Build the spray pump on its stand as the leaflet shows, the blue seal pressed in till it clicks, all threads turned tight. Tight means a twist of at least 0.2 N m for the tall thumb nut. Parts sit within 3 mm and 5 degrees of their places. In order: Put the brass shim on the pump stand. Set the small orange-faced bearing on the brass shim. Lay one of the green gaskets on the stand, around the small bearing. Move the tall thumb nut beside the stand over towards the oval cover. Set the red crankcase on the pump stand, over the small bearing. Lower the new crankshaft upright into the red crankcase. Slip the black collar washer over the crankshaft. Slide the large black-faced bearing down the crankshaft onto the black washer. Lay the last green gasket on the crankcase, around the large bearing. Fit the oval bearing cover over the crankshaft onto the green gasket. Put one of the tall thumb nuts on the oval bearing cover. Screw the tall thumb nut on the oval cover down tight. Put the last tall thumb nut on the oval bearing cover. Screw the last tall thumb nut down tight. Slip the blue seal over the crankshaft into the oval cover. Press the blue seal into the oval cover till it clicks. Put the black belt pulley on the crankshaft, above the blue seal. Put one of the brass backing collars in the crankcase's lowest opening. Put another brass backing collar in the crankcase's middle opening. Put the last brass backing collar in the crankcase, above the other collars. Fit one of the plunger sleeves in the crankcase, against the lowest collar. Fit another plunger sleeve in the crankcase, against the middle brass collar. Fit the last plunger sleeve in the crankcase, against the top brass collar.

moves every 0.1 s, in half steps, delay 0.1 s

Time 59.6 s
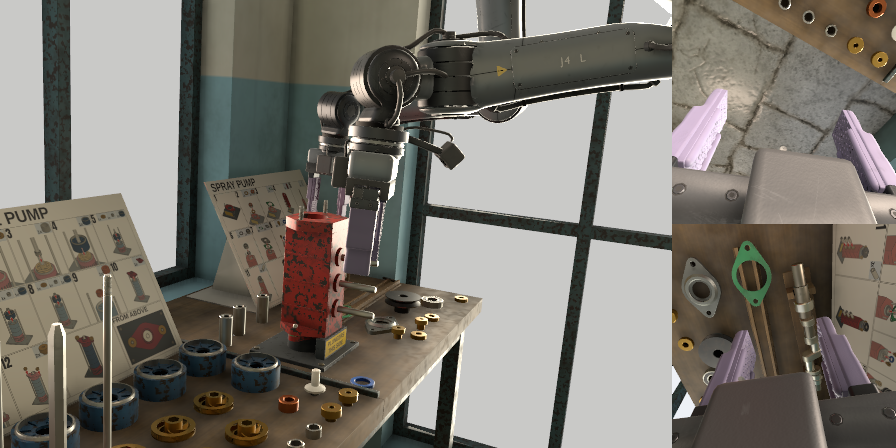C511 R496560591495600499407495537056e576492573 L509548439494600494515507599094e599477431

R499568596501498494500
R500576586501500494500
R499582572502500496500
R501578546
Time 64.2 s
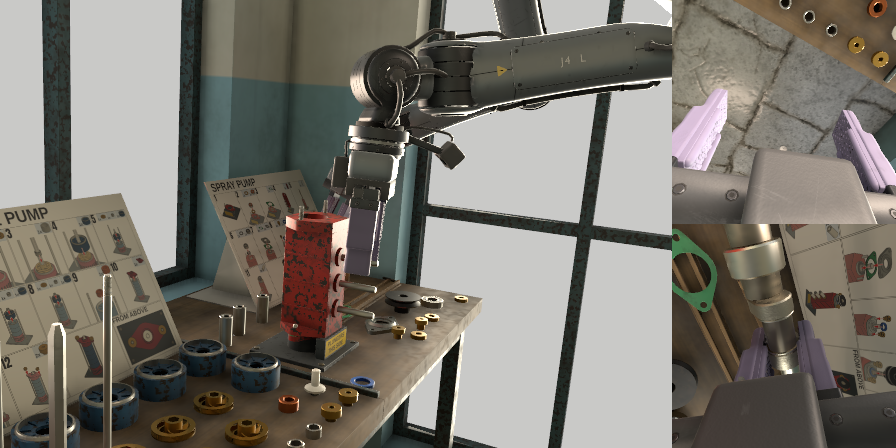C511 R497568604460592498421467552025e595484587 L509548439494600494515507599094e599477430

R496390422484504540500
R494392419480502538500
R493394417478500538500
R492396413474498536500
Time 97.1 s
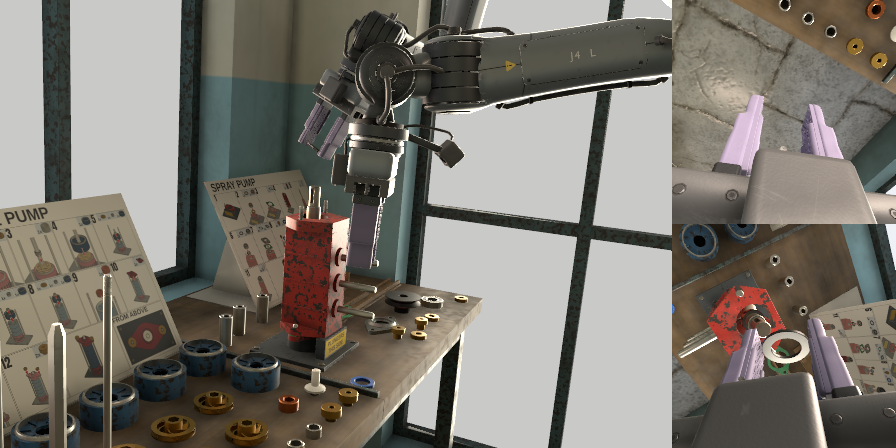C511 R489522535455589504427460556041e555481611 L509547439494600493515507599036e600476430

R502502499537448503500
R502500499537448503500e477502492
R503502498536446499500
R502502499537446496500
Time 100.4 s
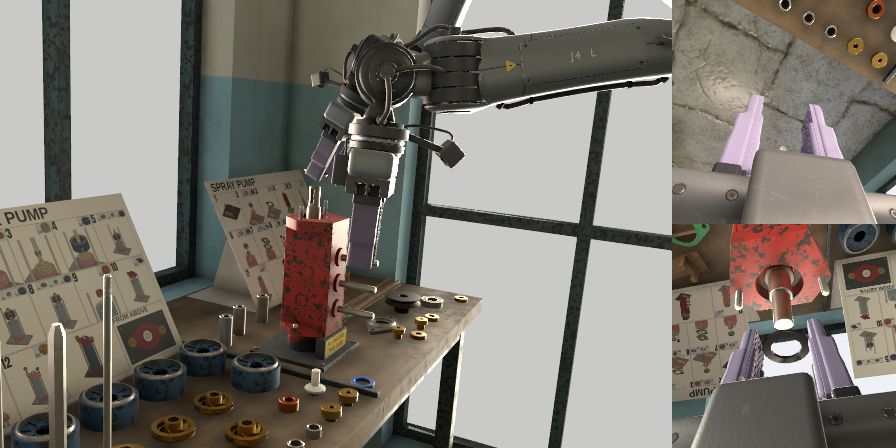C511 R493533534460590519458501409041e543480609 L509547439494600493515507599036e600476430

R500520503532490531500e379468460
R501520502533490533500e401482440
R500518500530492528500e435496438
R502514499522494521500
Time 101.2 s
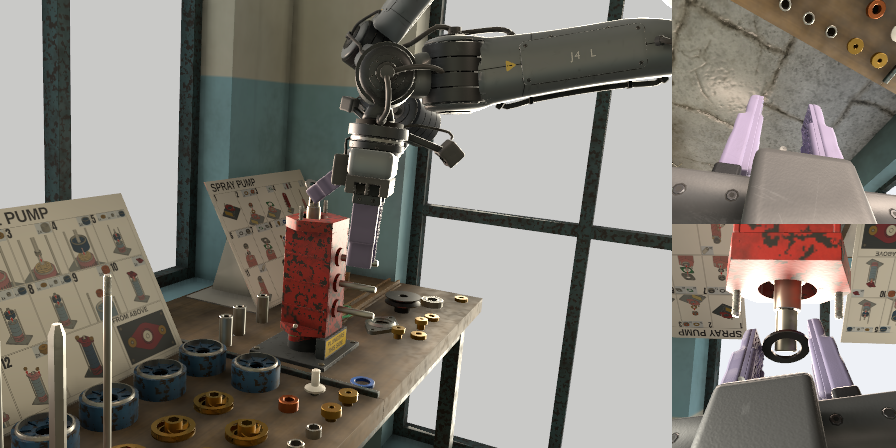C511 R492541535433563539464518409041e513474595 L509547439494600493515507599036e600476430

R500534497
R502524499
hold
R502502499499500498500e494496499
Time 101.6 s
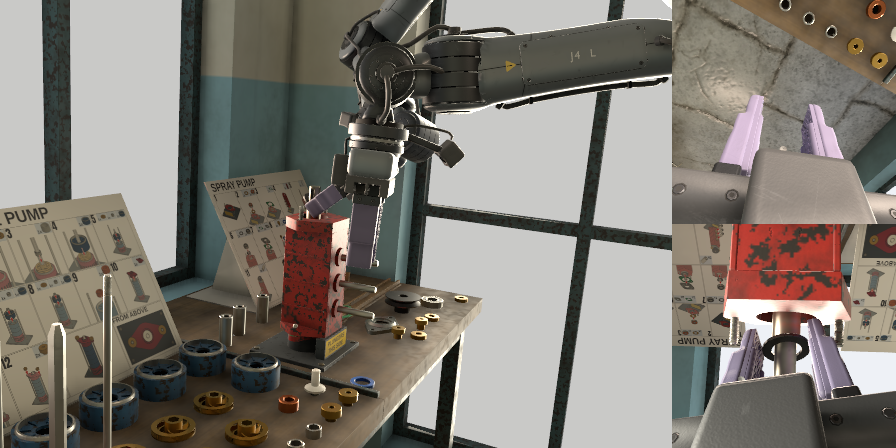C511 R492547535433563539463518409041e512474592 L509547439494600493515507599036e600476430

hold
R500502500
hold
R500506500
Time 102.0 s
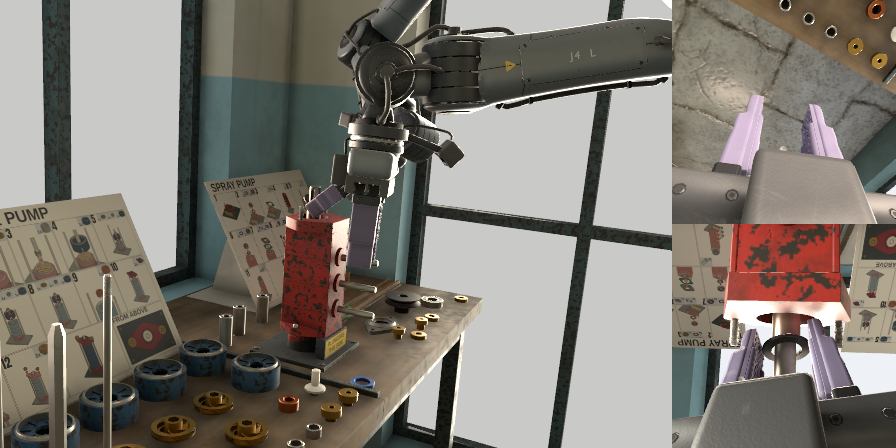C511 R492547535433563539464518409041e511474592 L509547439494600493515507599036e600476430

R500514500
R502522499
R500532500
R500538500
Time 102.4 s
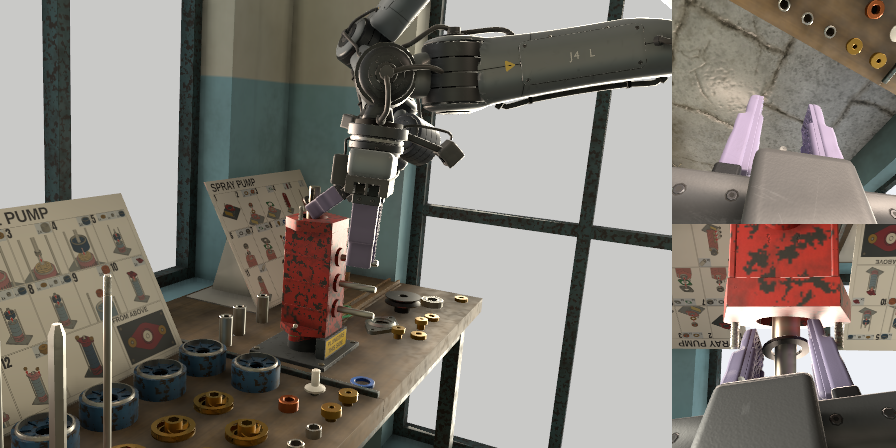C511 R492547535432562539463516409041e510473591 L508547439494600494515507599036e600476430

hold
R501536502
R502500496500500500500
L502498496
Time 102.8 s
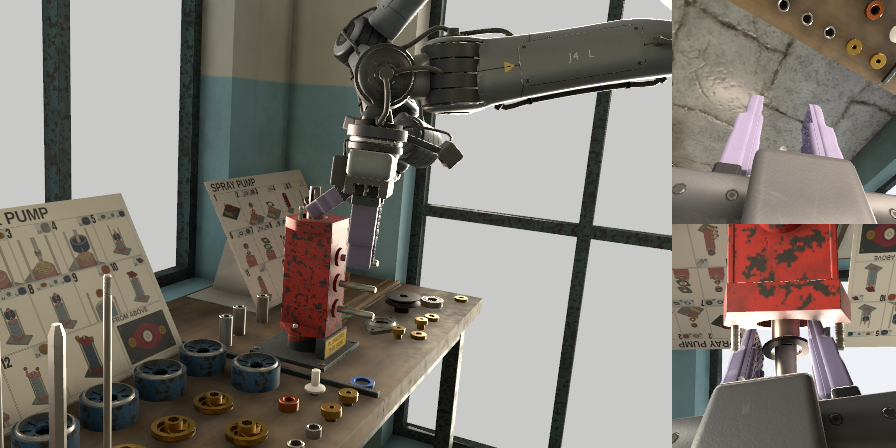C511 R492548535430561538462514408041e509473590 L508547439494600494515507599036e600476430

R499504496
hold
hold
R500502500
R500502500500500497500
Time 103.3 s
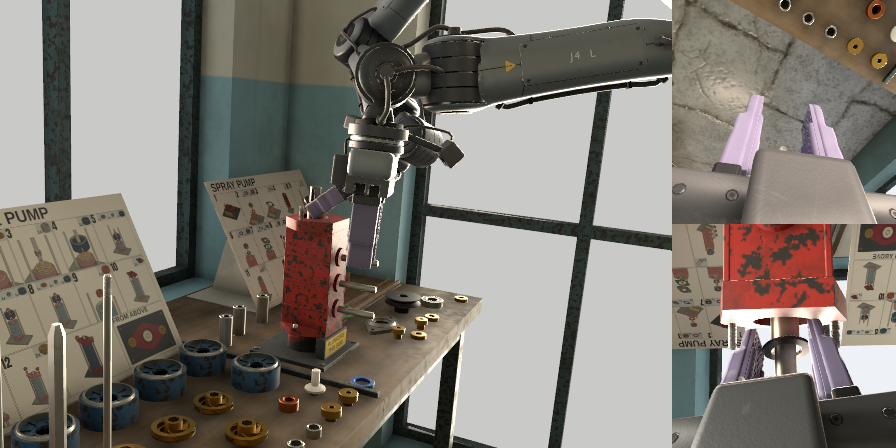C511 R492547534430560538462513408041e509473590 L509547439494600494515507599036e600476430

R503500500498502490500
R503498500493502483500
R503500500491502480500
R502500499489502478500
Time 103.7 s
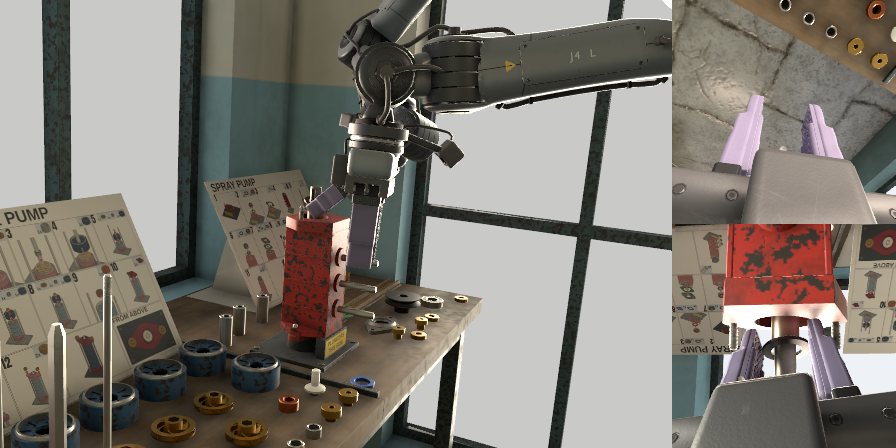C511 R493547534436568537462514408041e513474596 L509547439494600494515507599036e600476430

R502502499491504477500
R502502499492504479500
R502502499491502480500
R502502499491502480500
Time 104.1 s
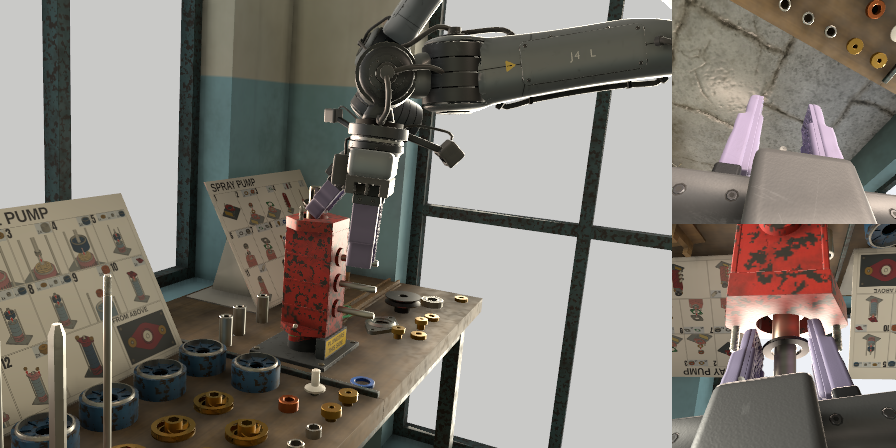C511 R493547534449579534462514409041e522476601 L509547439494600494515507599036e600476430

R502502499491504480500
R500500497489504478500
R500498500491502477500
R500498500492502479500
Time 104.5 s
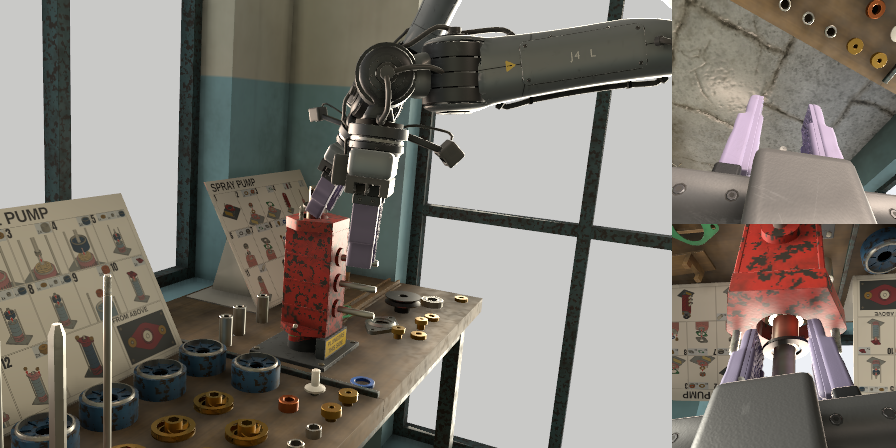C511 R493548534464589528462514408041e537482603 L509547439494600494515507599036e600476430

R499498498492504481500
R500500500491504480500
R502500499492502479500
R502500499493502480500
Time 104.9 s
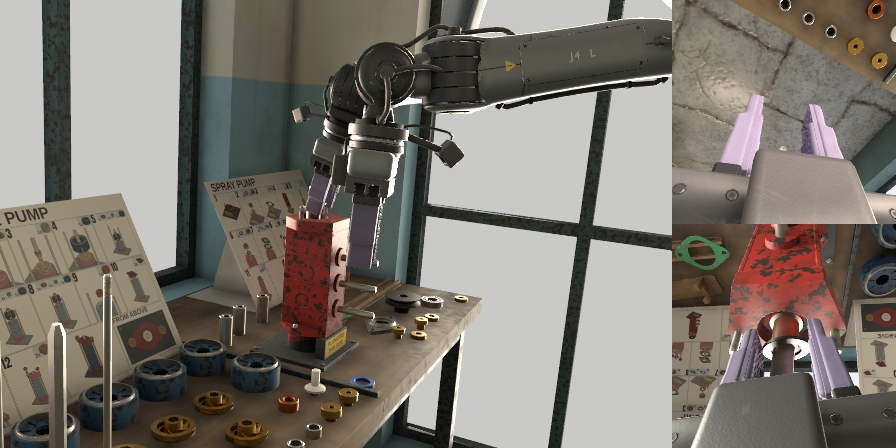C511 R493547534479595522462513408041e555488595 L509547439494600494515507599036e600476430

R501502502496502488500
hold
hold
R499502498500500500500
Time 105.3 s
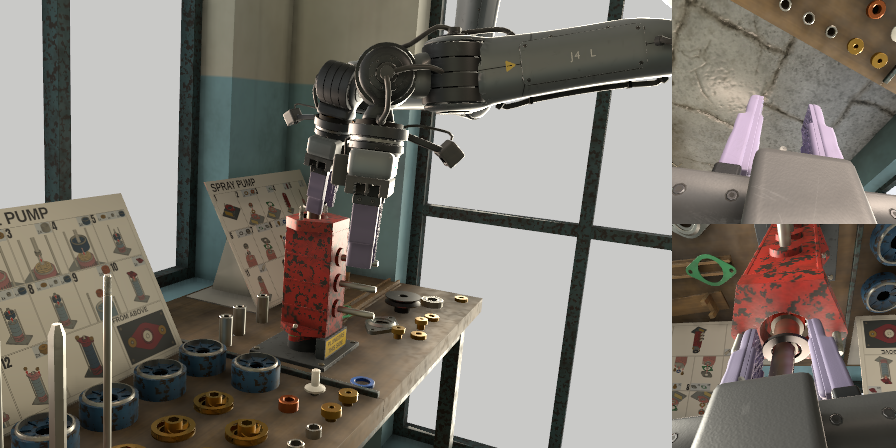C511 R494547534489598519463514408041e562491587 L509547439494600493515507599036e600476430

R499502498
R500500503
R499500506
R498504504
R498508501
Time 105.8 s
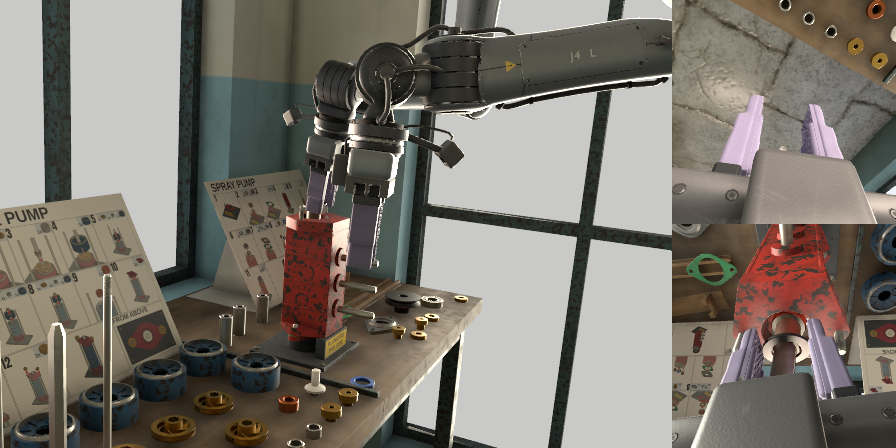C511 R493547535489598519463514408041e563491588 L509547439494600493515507599036e600476430

R501510502
R501510502
R500508500
hold
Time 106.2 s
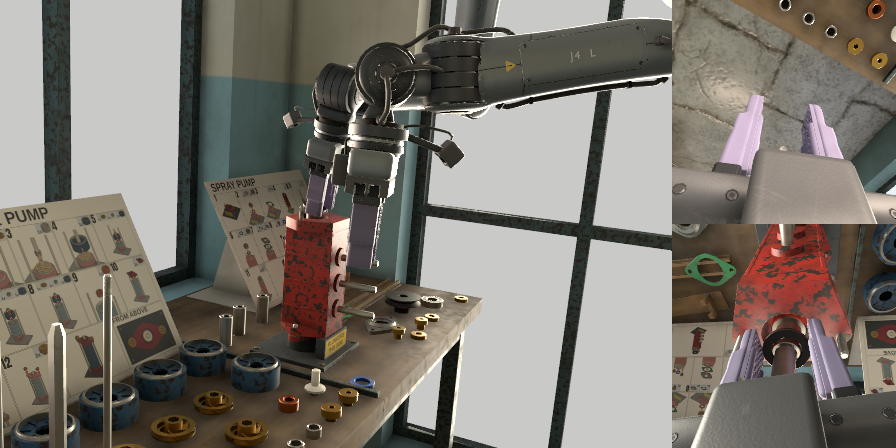C511 R493548535489597519463514408041e562491588 L509547439494600494515507599036e600476430

hold
R500502500
R499500498499500498500
R499500498495502489500
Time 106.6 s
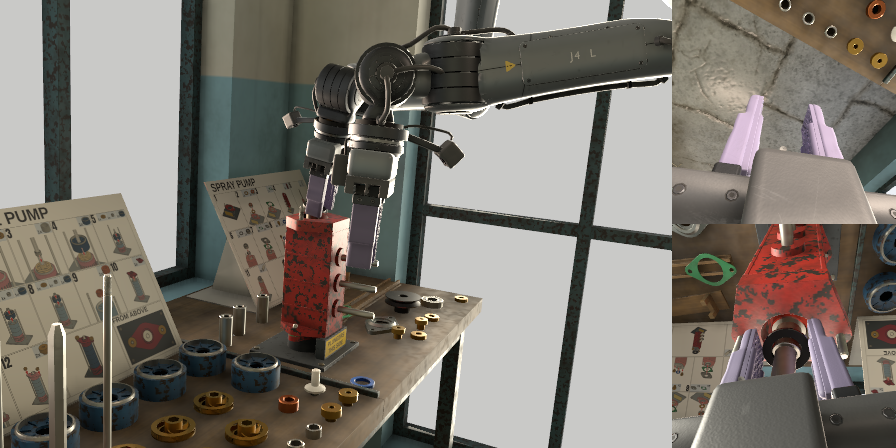C511 R493548535489598519463514408041e562491588 L509547439494600493515507599036e600476430

R499498498493502480500
R500498497492504479500
R500498500492504479500
R501498502492504479500
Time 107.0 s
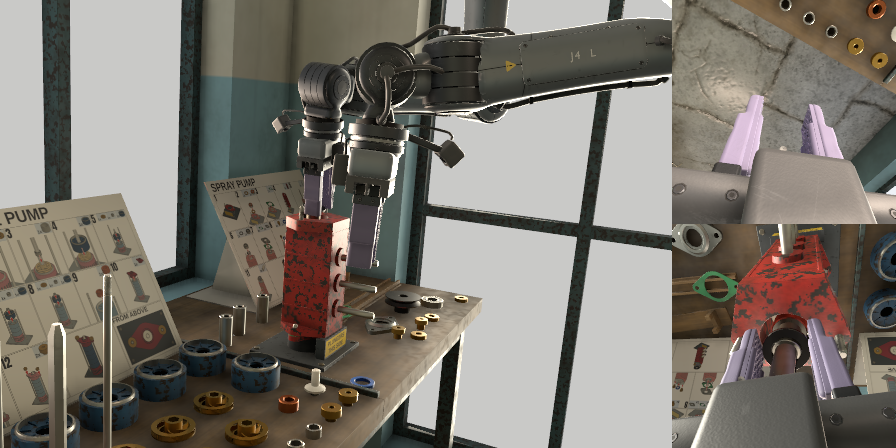C511 R493548534503599513462514408041e568493575 L509547439494600493515507599036e600476430

R500498500493502480500
R500502500495500489500
R500508500
R501508502
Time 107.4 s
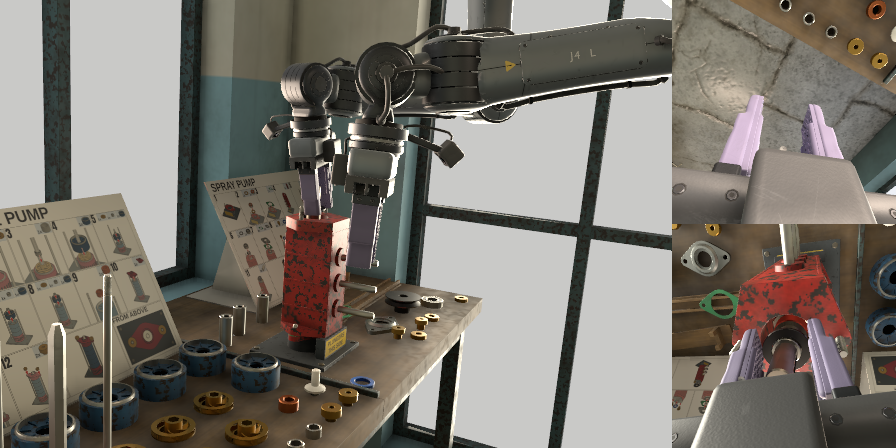C511 R494548534515599508463513408041e568494563 L508547439494600493515507599036e600476430

hold
hold
R500500500502502499510
R500500500502502499509
R500500500500500500500
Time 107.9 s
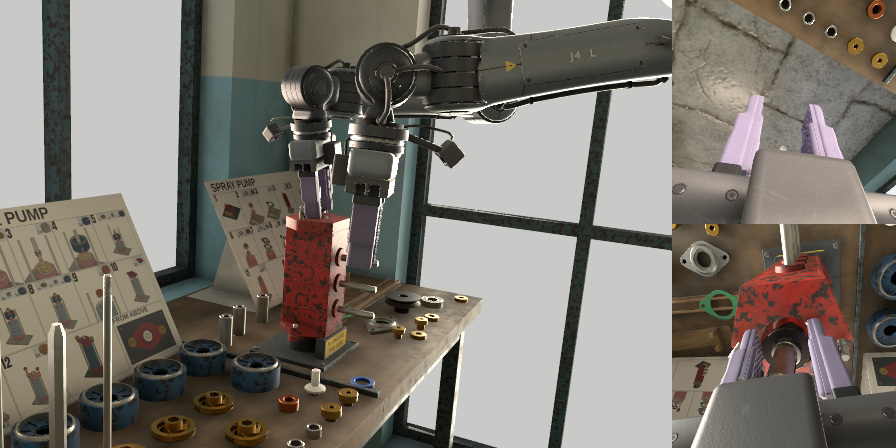C511 R494549534515598509462514408041e568494564 L509547439494600493515507599036e600476430

R500500500
hold
hold
hold
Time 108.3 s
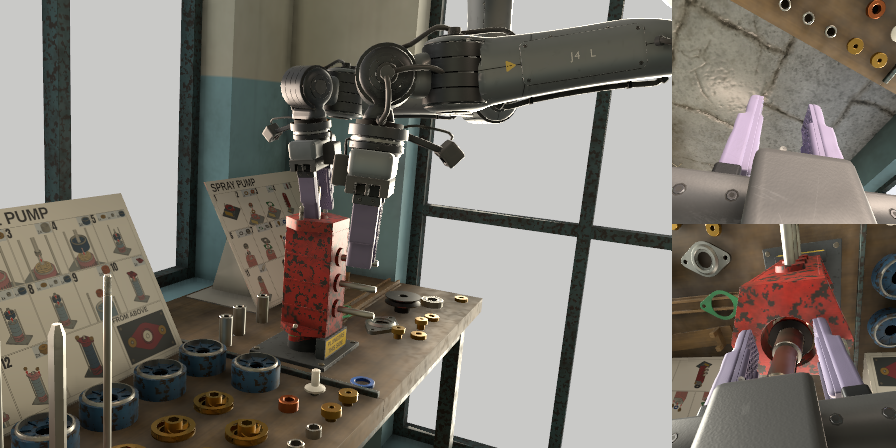C511 R494549534515598509463514408050e568494564 L509547439494600493515507599036e600476430

hold
R500466500
R500434500
R500434500500502500500
R500452500500508503500
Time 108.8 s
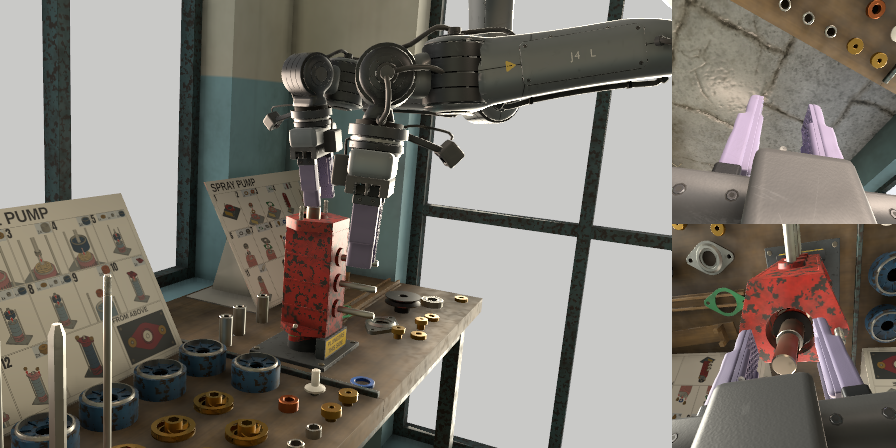C511 R494542534515599509463514408050e569493561 L509547439494600493515507599036e600476430

R498470501500524507500
R500484503499540513500
R502490506496552515500e525496529
R506490508496560515500e531494534
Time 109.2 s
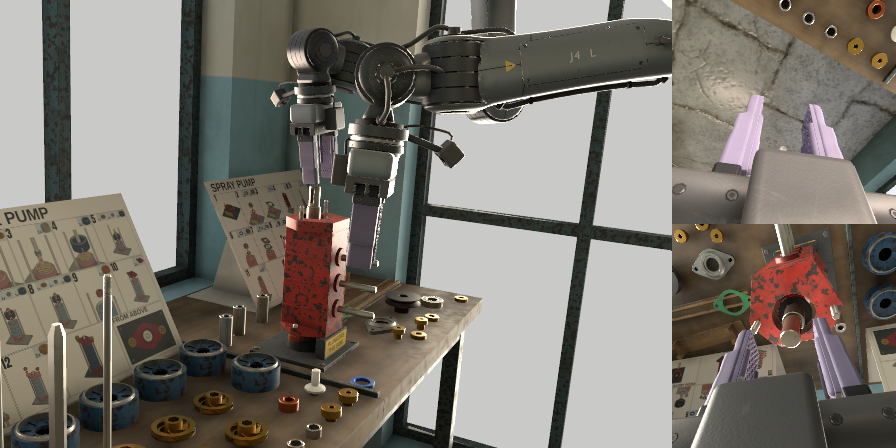C511 R493534535510599506446511416050e571493561 L508547439494600493515507599036e600476430

R506490513496562515500
R509490516494562516500
R511490519493564515500
R513492522492564513500
